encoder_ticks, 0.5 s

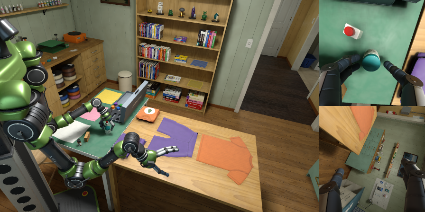R joints 18 12 123 -13 -100 -20, 624 -416 1120, 91 -27 -31, 38 25 89, 126, tips 0 -75 146, 12 74 147, -12 74 147. L joints 14 -10 115 34 -82 124, 434 244 852, 0 0 -100, 71 -70 0, 53, tips 0 36 146, 12 -35 147, -12 -35 146. Torso joints 658. Base. Camera 274 -916 1895, 38 72 -58, 90 -43 6
2250,2182,3445,1906,905,1826,126,0,-75,146,12,74,147,-12,74,147,2203,1929,3359,2431,1111,3455,53,0,36,146,12,-35,147,-12,-35,146,658,0,0,2048

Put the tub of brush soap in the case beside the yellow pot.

2250,2182,3445,1906,905,1826,126,0,-75,146,12,74,147,-12,74,147,2203,1929,3358,2431,1113,3455,42,0,30,146,12,-30,147,-12,-30,146,658,0,0,2048
